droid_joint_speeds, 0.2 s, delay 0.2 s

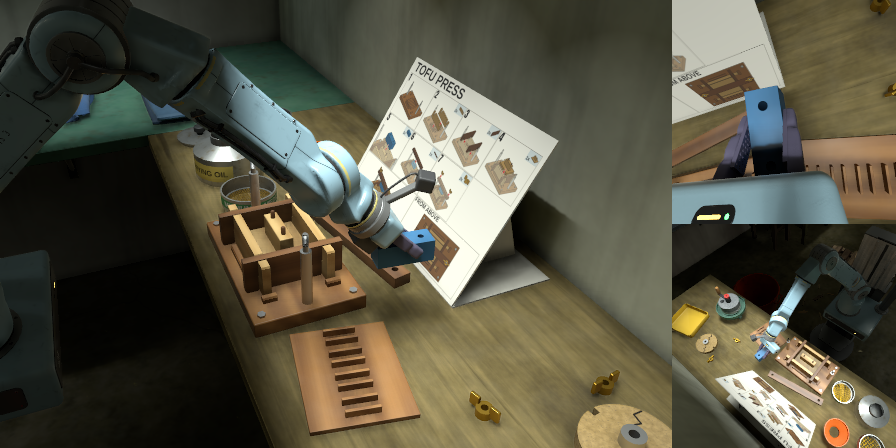R joints 30 41 17 97 37 -2 129, 706 -187 138, 70 -9 -71, -12 -99 0, 33. Torso joints 505. Camera 310 -851 669, 32 78 -54, 92 -38 0

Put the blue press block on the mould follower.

[0.45, 0.05, 0.62, 0.13, -0.42, 0.32, -0.51, 0.99, 0.000]
